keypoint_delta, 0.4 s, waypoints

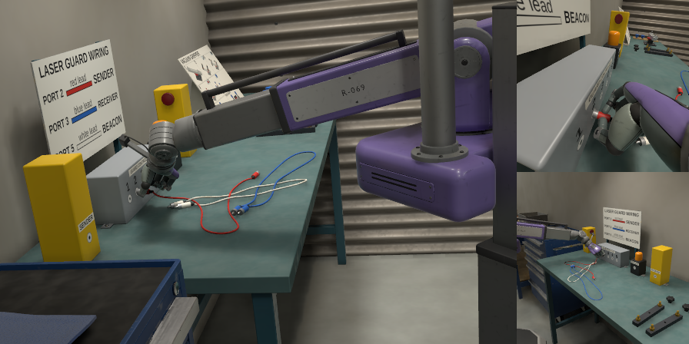R -333 485 1497, -52 85 11, 20 0 98, 0, tips 17 38 104, 20 59 104, 7 33 70, -8 29 64, -17 31 56. Base. Camera 527, -3 29 96, 99 11 0

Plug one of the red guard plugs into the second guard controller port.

R502501500500500500500500500t505521485i503483488m500500500r500501499l501500500 B500500500
